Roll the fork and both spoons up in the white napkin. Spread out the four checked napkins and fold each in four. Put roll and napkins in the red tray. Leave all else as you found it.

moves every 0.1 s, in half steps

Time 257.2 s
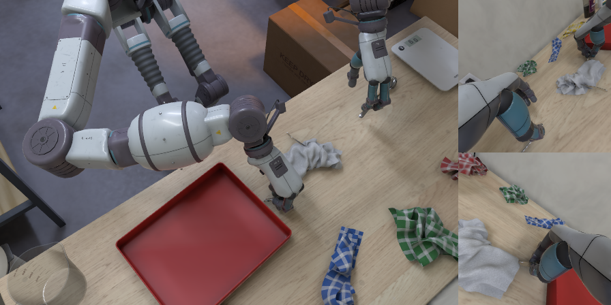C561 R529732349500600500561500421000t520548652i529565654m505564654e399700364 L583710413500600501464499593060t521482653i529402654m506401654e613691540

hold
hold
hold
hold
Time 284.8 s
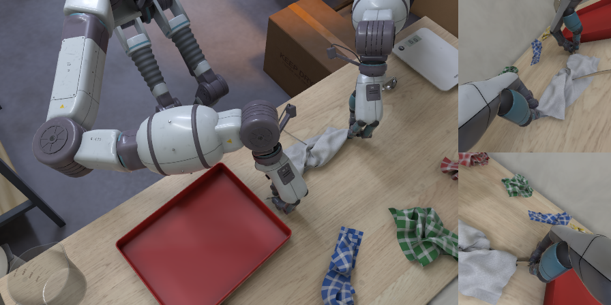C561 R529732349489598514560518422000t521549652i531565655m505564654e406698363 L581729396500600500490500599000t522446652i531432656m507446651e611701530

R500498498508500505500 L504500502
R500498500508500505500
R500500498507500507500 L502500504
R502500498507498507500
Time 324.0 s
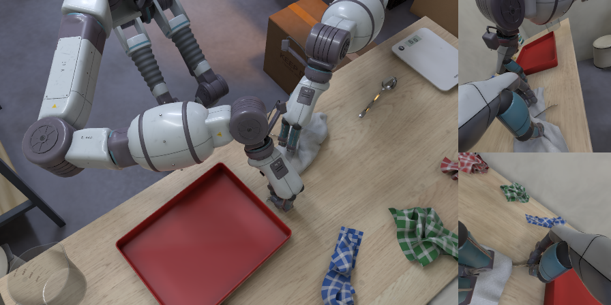C561 R528732349497600503562504421000t520545653i532562654m507559650e400699363 L538726393500600500537500593052t521478653i530406655m506406654e607703510

L500510500
Ri499488495m501487492 L500512500
L500512500
L500512500
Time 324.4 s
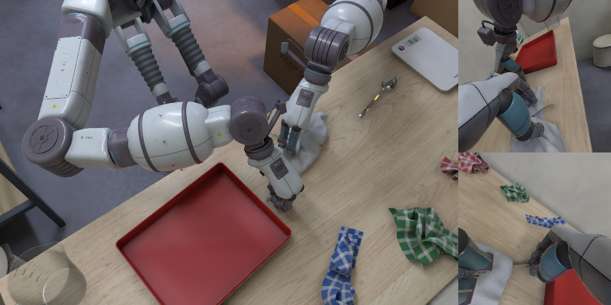C561 R528732349497600503562504421000t519546653i530563654m506560650e399699363 L538729393500600500537500593052t521478653i530406655m506406654e607704511

L500512500
L500512500
L500510500
Rt499531487i499488494 L500508500
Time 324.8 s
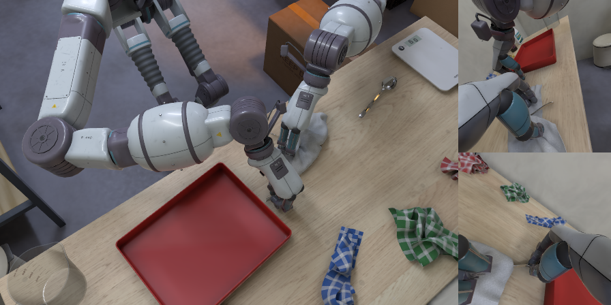C561 R528732349497600503562504421000t519546653i530563654m506560650e399699363 L538731393500600500537500593052t521478653i530406655m506406654e607706511

L500506500
L500504500
hold
hold
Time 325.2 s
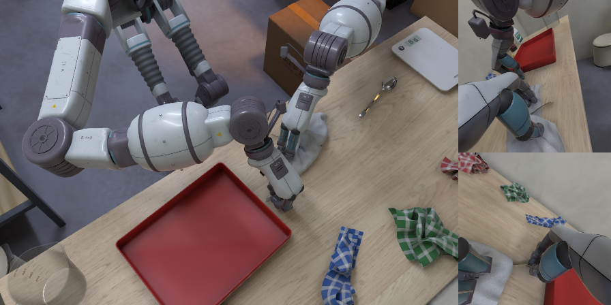C561 R528732349497600503562504421000t520546653i530563654m506560650e399699363 L538732393500600500537500593052t521478653i530406655m506406654e606706511

hold
hold
Rt500531487i499488495
hold
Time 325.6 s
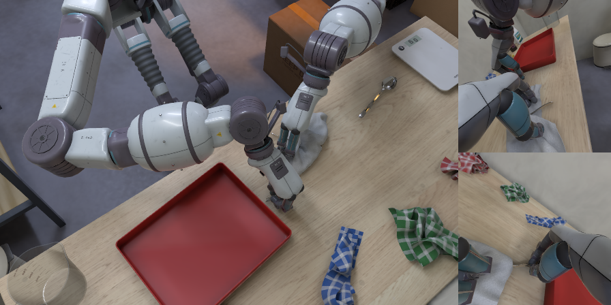C561 R528732349497600503562504421000t520546653i530563654m506560650e399699363 L538732393500600500537500593052t521478653i530406655m506406654e606706511

Lt500499500i500501500m500501500
Lt500496500i500505500m500504500
Lm500505500
Lt500496500i500505500m500505500
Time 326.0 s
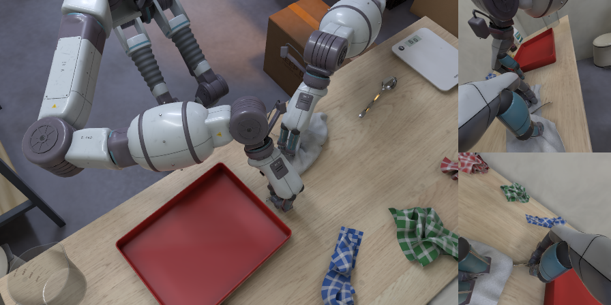C561 R528732349497600503562504421000t520546653i530563654m506560650e399699363 L538732393500600500537500593047t521476653i530409655m506408654e606706511

Lt500497500i500505500m500504500
Lt500497500i500505500m500504500
Lt500497500i500505500m500504500
Lt500497500i500505500m500504500
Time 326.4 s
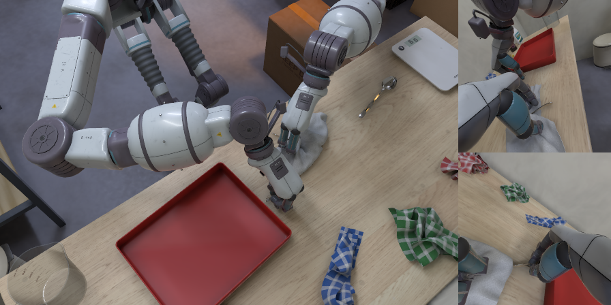C561 R528732349497600503562504421000t520546653i530563654m506560650e399699363 L538732393500600500537500593036t522472653i530416655m506414654e606706511

Lt500497500i500505500m500504500
Rt501531487m501486491 Lt500497500i500505500m500504500
Lt500497500i500505500m500504500
Lt500496500i500505500m500504500
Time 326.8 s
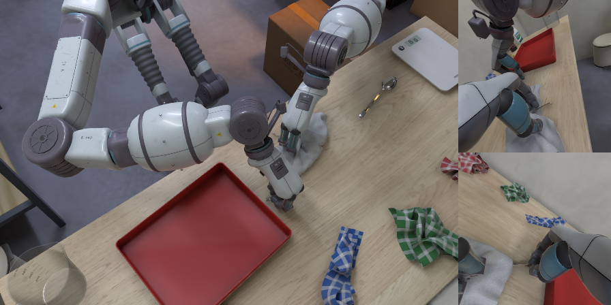C561 R528732349497600503562504421000t520546653i530563654m507560650e399699363 L538732393500600500537500593027t522468653i530422655m506419654e606706511

Li500505500m500504500
Lt499496500i500505500m500505500
Lt499496500i500505500m500505500
Lt500496500m500505500
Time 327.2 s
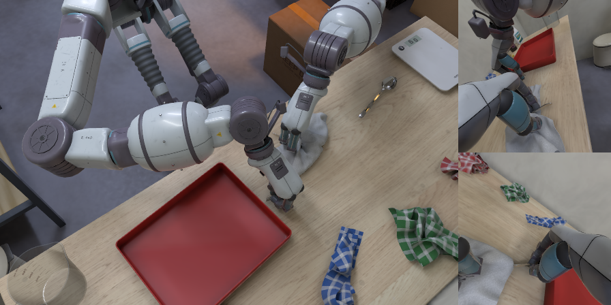C561 R528732349497600503562504421000t520546653i530563654m507560650e399699363 L538732393500600500537500593017t521464653i530427655m506425654e606706511

Lt500496500i500500499m500505500
Lt500496500m500505500
Lt500496500m499500500
Lt500496500m500499499
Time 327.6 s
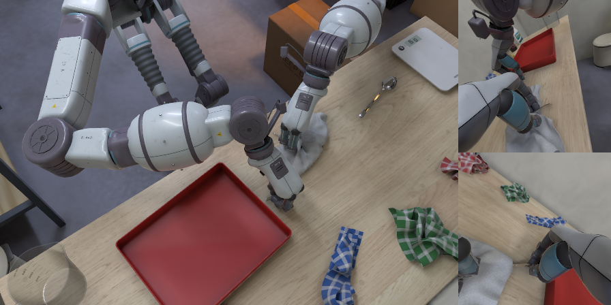C561 R528732349497600503562504421000t520546653i530563654m507560650e399699363 L538732393500600500537500593011t521459653i530427654m506428655e606706511

Lt500496500i500499500
Lt500496500
Rt502531487 Lt500496500
Lt500496500i500499500
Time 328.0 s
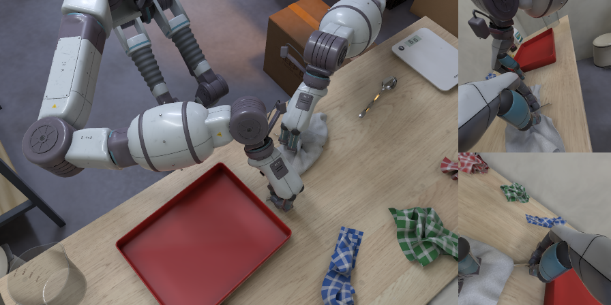C561 R528732349497600503562504421000t520546653i530563654m507560650e399699363 L538732393500600500537500593008t522454653i530426654m506426654e606706511

Lt500496500
Lt500496500
Lt500496500i500499500
Lt499496500
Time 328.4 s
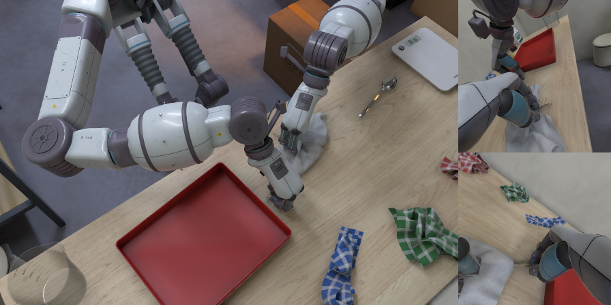C561 R528732349497600503562504421000t520546653i530563654m507560650e399699363 L538732393500600500537500593003t522450653i530425654m506426654e606706511

Lt499496500
Lt500496499i500502500m500501500
Lt502484494i499510497m500506498
Lt503472487i499518494m500510496
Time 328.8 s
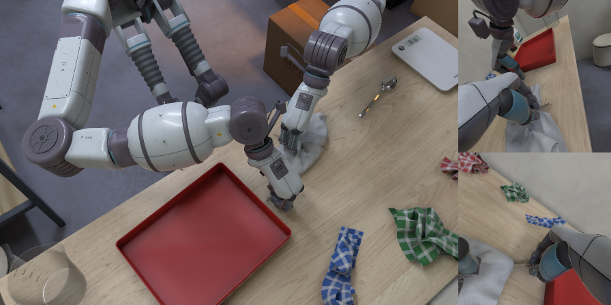C561 R528732349497600503562504421000t520546653i530563654m507560650e399699363 L538732393500600500537500593000t522447653i530427654m506427654e606706511

Lt504468484i499519492m500511495
Lm501511495
Lt504470485
hold
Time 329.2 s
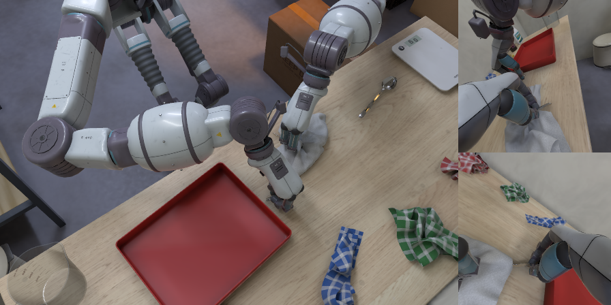C561 R528732349497600503562504421000t520546653i530563654m507560650e399699363 L538732393500600500537500593000t521444652i529428654m506427654e606706511

hold
hold
hold
hold
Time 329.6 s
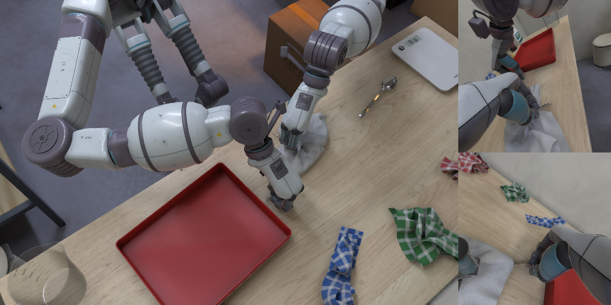C561 R528732349497600503562504421000t520546653i530563654m507560650e399699363 L538732393500600500537500593000t521445652i529428653m506427654e606706511

hold
hold
Rt503531487i500488495
hold
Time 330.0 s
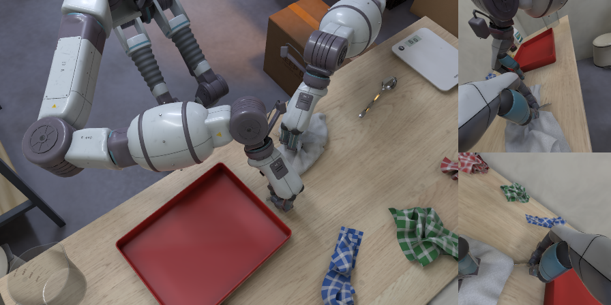C561 R528732349497600503562504421000t520546653i530563654m507560650e399699363 L538732393500600500537500593000t521445652i529428653m506427654e606706511

hold
Ri498490496
hold
hold
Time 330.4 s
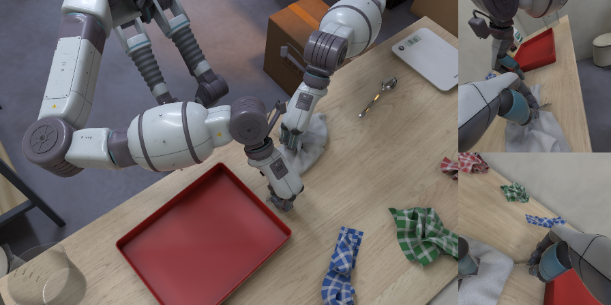C561 R528732349497600503562504421000t521546653i530563654m507560650e399699363 L538732393500600500537500593000t521445652i529428653m506427654e606706511

Ri499488495
hold
hold
hold
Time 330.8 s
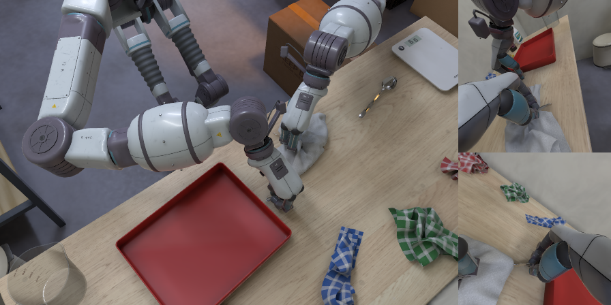C561 R528732349497600503562504422000t521546653i530563654m507560650e399699363 L538732393500600500537500593000t521445652i529428653m506427654e606706511

hold
hold
L500500500500504500500
L500498500500506500500
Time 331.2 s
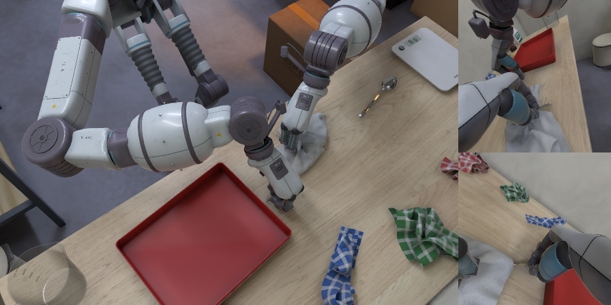C561 R528732349497600503562504422000t521546653i530563654m507560650e399699363 L538732393500600500538500592000t521445652i529428653m506427654e606706511

L502498502500508500500
L504498504500512500500
L503498506500514500500
L503498506500514500500
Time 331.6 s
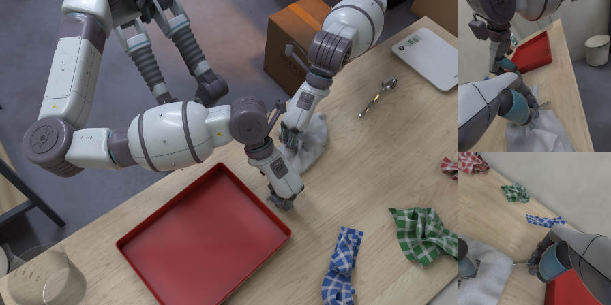C561 R528732349497600503562504422000t521546653i530563654m507560650e400699363 L539732394500600500545500589000t522444652i529427654m506428654e607706512

L503500506500514500500
L503500508500514500500
L503500508502514500500
L503500508502514500500
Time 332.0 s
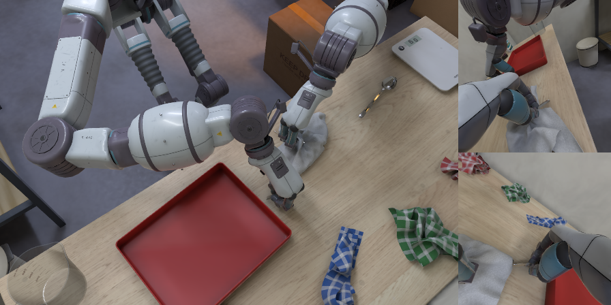C561 R528732349497600503562504422000t521546653i530563654m507559650e400699363 L539731395500600500553500585000t522442651i528425654m506428654e607706512

R499500494498502500500 L503502506500512500500
L503502508500510500500
hold
L501502506502504500500
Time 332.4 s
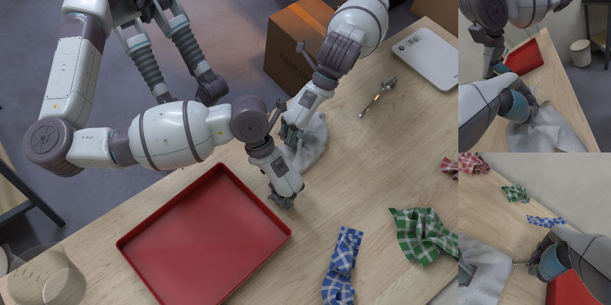C561 R528732350497600503562504421000t522546653i530563654m507559650e400699363 L540731395500600499559500581000t523435649i528426654m506428654e607707513

Lt502483492i501519493m500510496
Lt501486493i501518494m500509496
Lt501489495i500516495m500508497
Lt500493497i499513496m501506498
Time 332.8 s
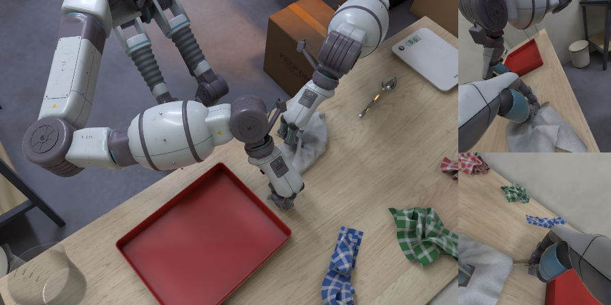C561 R528732350498600503562504421000t522546653i530563654m507559650e400699363 L540731396500600500560500580000t523435649i531425655m505428654e607707513

L504506502502502500500t500497499i499510496m501504498
L504506502502504498500t499501501i499508498m501503499
L504506504502508498500t499506502i499505498m500502499
L505508507502512500500e502496502
